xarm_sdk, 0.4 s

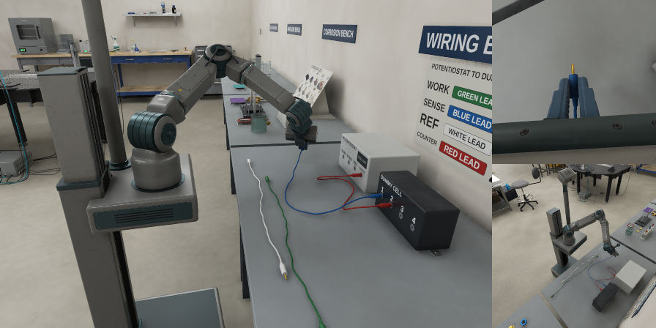R 605 166 928, 33 56 -76, 86 -51 -1, 11. Base. Camera 140 -969 1375, 19 90 -40, 98 -21 -1
arm.set_servo_cartesian([605.4, 166.1, 928.3, -179.5, -40.9, 58.8])
arm.set_gripper_position(85)
base.move(0.0, 0.0, 0.0)

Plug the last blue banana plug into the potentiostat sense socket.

arm.set_servo_cartesian([618.6, 127.9, 930.7, -179.4, -40.9, 41.0])
arm.set_gripper_position(0)
base.move(0.2, 0.0, 0.0)
